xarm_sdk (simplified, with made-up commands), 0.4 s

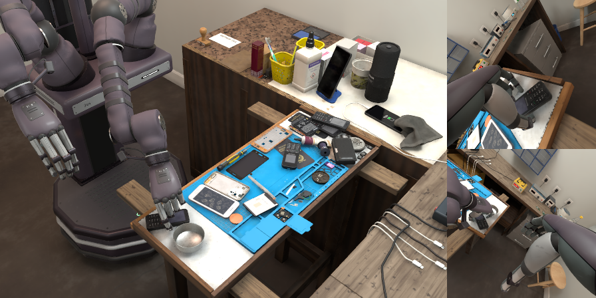R 537 -418 249, 0 0 -100, 100 0 0, 114, tips 15 -24 137, 21 109 141, 4 109 141, -13 110 136, -28 111 118. L 696 -244 19, 16 6 -99, -83 55 -10, 36, tips 15 -6 139, 15 -78 141, 7 -36 72, -9 -34 62, -22 -34 55. Camera 1359 -701 933, -54 54 -65, 71 70 -1
right.set_servo_cartesian([537.2, -417.8, 249.0, -179.9, 0.0, 90.0])
right.set_gripper_position(850)
right.move_thumb(15.1, -24.4, 137.4)
right.move_index(21.0, 109.2, 140.6)
right.move_middle(3.9, 109.5, 140.5)
right.move_ring(-12.5, 110.0, 135.9)
right.move_little(-28.1, 111.1, 118.1)
left.set_servo_cartesian([695.7, -243.8, 18.6, -174.2, 8.0, -122.9])
left.set_gripper_position(266)
left.move_thumb(15.3, -6.4, 139.4)
left.move_index(15.2, -78.4, 140.6)
left.move_middle(6.6, -35.7, 71.7)
left.move_ring(-9.4, -34.1, 62.3)
left.move_little(-22.4, -33.7, 55.5)

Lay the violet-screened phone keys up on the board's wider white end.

right.set_servo_cartesian([537.1, -417.7, 249.0, -179.9, 0.0, 90.0])
left.set_servo_cartesian([695.3, -241.7, 39.4, -174.4, 8.0, -122.4])
left.set_gripper_position(264)
left.move_thumb(15.1, -6.0, 139.4)
left.move_index(15.2, -72.7, 140.6)
left.move_middle(6.6, -34.9, 79.7)
left.move_ring(-8.9, -32.3, 69.7)
left.move_little(-22.5, -31.3, 61.9)
